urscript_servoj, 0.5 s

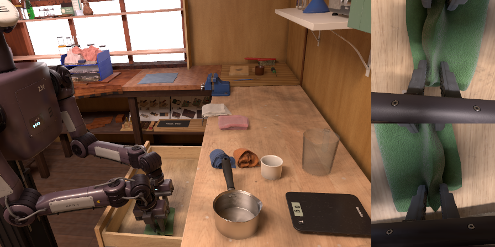R joints 6 -5 -16 86 -3 -82 -70, 504 -61 757, 16 12 -98, 99 -3 16, 18. L joints 10 -4 -19 83 -18 -82 -54, 505 29 761, 16 -12 -98, -99 2 -17, 19. Torso joints 754. Base. Camera 746 -791 1514, -14 90 -42, 99 12 -7
servoj([0.1128, -0.0953, -0.2768, 1.4973, -0.0535, -1.4374, -1.2158]) # right
rq_move(212) # right
servoj([0.1741, -0.0785, -0.3290, 1.4439, -0.3165, -1.4277, -0.9510]) # left
rq_move(212) # left
set_torso([0.754])
set_base([0.000, 0.000, 0.0000])

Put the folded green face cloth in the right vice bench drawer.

servoj([0.0747, -0.0500, -0.3262, 1.5427, -0.0345, -1.3713, -1.1939]) # right
rq_move(240) # right
servoj([0.1508, -0.0163, -0.3854, 1.4909, -0.3440, -1.3587, -0.8726]) # left
rq_move(238) # left
set_torso([0.753])
set_base([0.000, 0.000, -0.0001])
